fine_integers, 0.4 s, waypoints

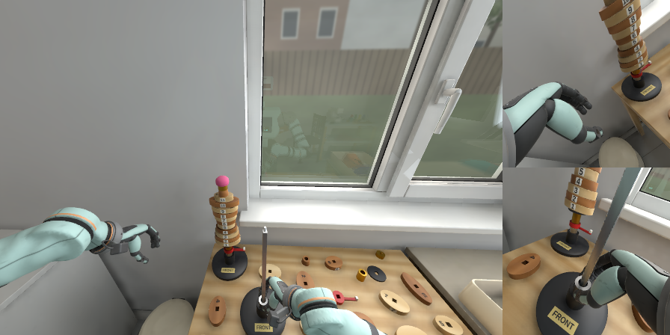R 430 -13 73, -6 45 -89, 99 14 0, 20, tips 11 25 104, 18 57 105, 3 57 105. L 461 299 224, 0 -21 -98, -100 -1 0, 34, tips 13 -16 104, 18 -63 105, 4 -63 105. Base. Head 3 18. Camera 164 5 628, 90 5 -44, 5 -100 -1
42999,-1298,7331,-18087,-20764,-4411,1966,1109,2516,10380,1827,5739,10548,280,5744,10516,46122,29946,22382,21194,-21011,2171,3364,1266,-1633,10447,1779,-6258,10522,371,-6255,10534,0,0,0,517,3091

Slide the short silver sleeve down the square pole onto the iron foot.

42792,-1056,7271,-18079,-20706,-4309,2761,1100,1904,10428,1832,6187,10559,313,6216,10539,46098,29971,22398,21197,-21014,2177,3393,1278,-1609,10448,1775,-6191,10517,374,-6262,10531,-10,19,2,517,3075
